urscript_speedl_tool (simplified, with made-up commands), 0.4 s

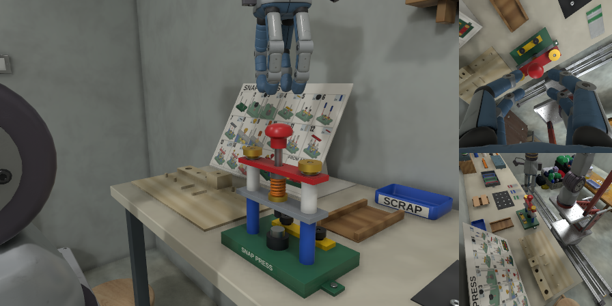R 71 8 478, -1 100 1, 9 1 -100, 40, tips 18 -28 147, 18 28 147, -18 28 147, -18 -28 146. Camera 1104, -1 22 97, 100 2 0

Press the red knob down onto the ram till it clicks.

speedl(in_tool([-0.001, 0.000, -0.065, 0.00, 0.00, 0.00]), a=5)
rq_move(174)
set_thumb([0.000, 0.000, 0.000])
set_index([0.000, 0.000, 0.000])
set_middle([0.000, 0.000, 0.000])
set_ring([0.000, 0.000, 0.000])
